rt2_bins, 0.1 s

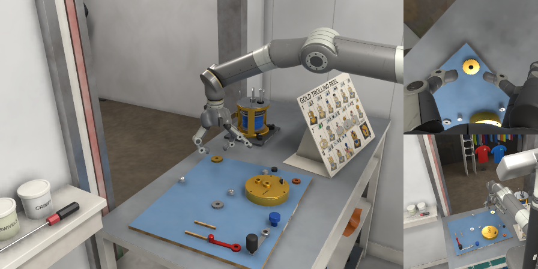R 811 32 855, 0 0 -100, -64 -77 0, 51, tips 0 -39 160, 30 124 157, 0 36 162, -30 124 157. Base. Camera 105 1147 1522, 52 -75 -41, -83 -55 -4

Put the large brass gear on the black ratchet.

0 128 128 121 128 128 128 169 128 128 128 128 128 128 128 128 128 128 128 128 128 128 128
